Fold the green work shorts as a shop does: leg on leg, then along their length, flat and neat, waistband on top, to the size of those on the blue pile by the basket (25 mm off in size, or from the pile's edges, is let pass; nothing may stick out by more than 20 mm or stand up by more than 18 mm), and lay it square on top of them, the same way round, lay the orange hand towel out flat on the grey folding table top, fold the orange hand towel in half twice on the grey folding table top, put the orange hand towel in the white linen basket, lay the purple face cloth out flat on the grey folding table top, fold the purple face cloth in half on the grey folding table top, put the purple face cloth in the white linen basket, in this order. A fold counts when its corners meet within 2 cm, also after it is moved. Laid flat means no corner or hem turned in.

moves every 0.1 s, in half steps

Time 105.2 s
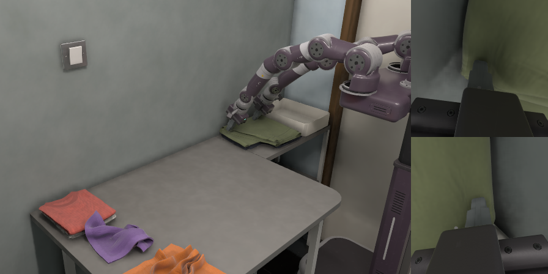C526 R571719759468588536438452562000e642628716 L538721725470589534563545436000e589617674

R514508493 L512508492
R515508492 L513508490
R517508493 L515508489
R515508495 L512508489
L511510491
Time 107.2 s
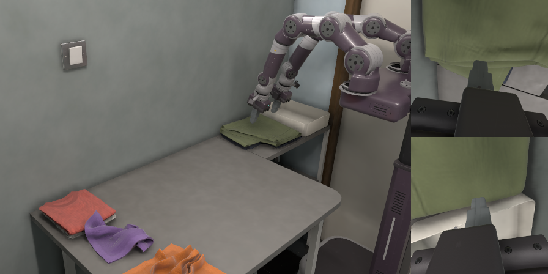C526 R592701739481596522433472568000e640588713 L565703708484597519568524431000e596585674

R544500456489500491500 L555500470489500491500
R536500465491500492500 L544498477491500492500
R527498475494500495500 L534498482494500495500
R515498486 L519500490
R507498495498500499500 L507498498498500499500
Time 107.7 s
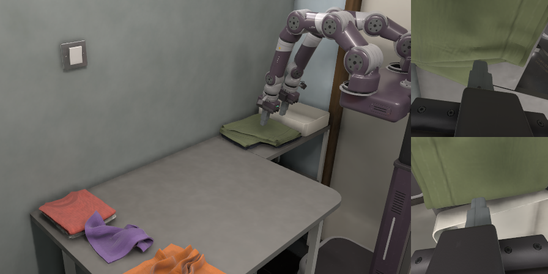C526 R600701731487598515431480570000e641584711 L575703702490599512569516430000e599582675

hold
hold
R510504495497502497510 L507504495498500499510
R519510490495502496509 L515508489497500497508
R530516486494502495500 L520512483494500495500
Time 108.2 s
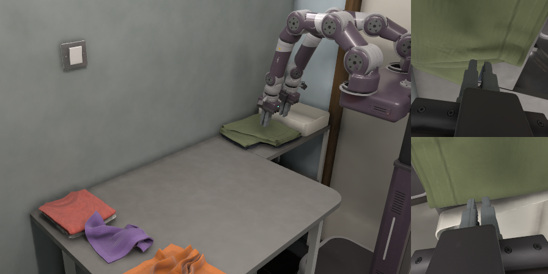C526 R601702730489598513432483571010e641585711 L576704701491599511569514429006e599582676

R539522486491502492503 L525516480492500493504
R544526483489502491500 L528520477491500492500
R547526480488502490505 L531524474491500492504
R547526480488502490500 L529522475491500492500
R541524483489502491500 L528518477491500492500
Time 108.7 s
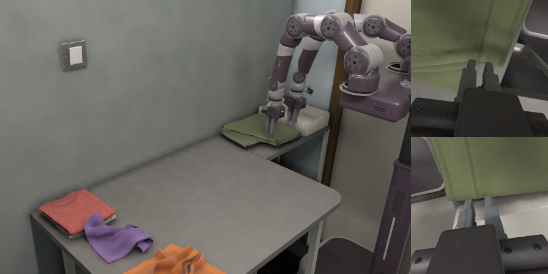C526 R612709726498600504432496573018e640588713 L583710695498600503570503429014e599586677

R533518486492502493500 L524514481492500493500
R523510491495502496500 L516510487495500496500
R514504496 L509504492
R505500497498500499503 L505500497500500500503
hold
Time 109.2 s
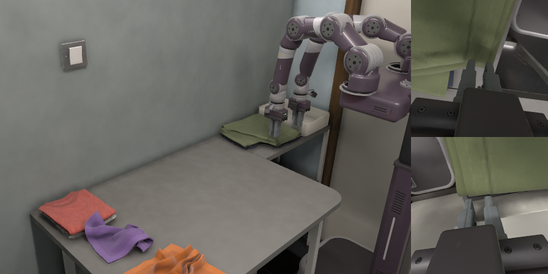C526 R617712724501600499433501574019e641590715 L587713693501600499570498429017e599588678

hold
hold
hold
R503504500 L501504498
R503510500 L501512498
R503518500 L501520498
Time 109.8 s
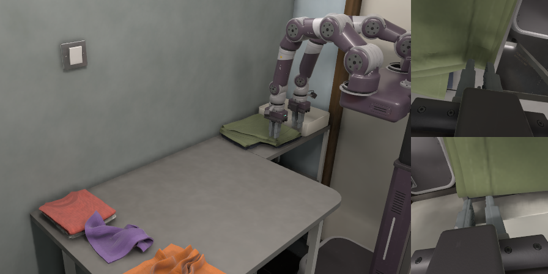C526 R617714724502600499433502574021e640591715 L587715693501600499570498429017e599589678

R500522500 L501524498
R500524500 L502526501
R503522500 L503524500
R503518500500500500497 L503520500500500500497
R501512498 L501514498500500500509
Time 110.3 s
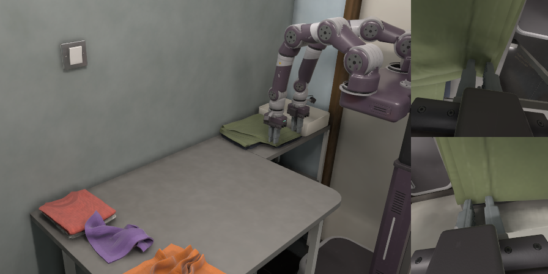C526 R617720724502600499433502574018e640597715 L587721693502600499570498429015e598596679

R501506498
hold
hold
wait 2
R501498498500500500503
hold
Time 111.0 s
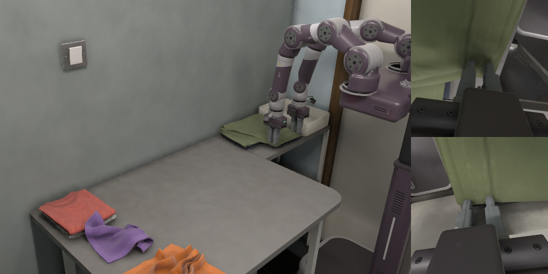C526 R617720724502600499433502574021e640598715 L587721693502600499570498429016e598597679

hold
R503500500502500501497 L503502500
R503502500
R501506498 L501504498
R500508500
